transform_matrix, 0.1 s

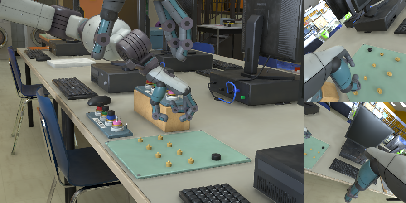R 585 -420 342, 0 0 -100, 100 0 0, 119, tips 21 -14 152, 30 130 154, 6 130 155. L 767 37 73, 3 -1 -100, -96 27 -3, 17, tips 24 -32 134, 25 -85 135, 9 -54 93. Base. Camera 459 -1159 428, 19 95 -23, 98 -20 1
right matrix: 0.001 1.000 -0.002 0.585 1.000 -0.001 -0.002 -0.420 -0.002 -0.002 -1.000 0.342; gripper: 0.119; thumb: 0.021 -0.014 0.152; index: 0.030 0.130 0.154; middle: 0.006 0.130 0.155
left matrix: -0.272 -0.962 0.029 0.767 -0.962 0.272 -0.006 0.037 -0.002 -0.029 -1.000 0.073; gripper: 0.017; thumb: 0.024 -0.032 0.134; index: 0.025 -0.085 0.135; middle: 0.009 -0.054 0.093
base: 0.000 0.000 0.000

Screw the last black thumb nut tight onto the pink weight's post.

right matrix: 0.001 1.000 -0.001 0.585 1.000 -0.001 0.000 -0.420 0.000 -0.001 -1.000 0.342
left matrix: -0.229 -0.973 0.037 0.797 -0.973 0.230 -0.002 -0.009 -0.007 -0.036 -0.999 0.071
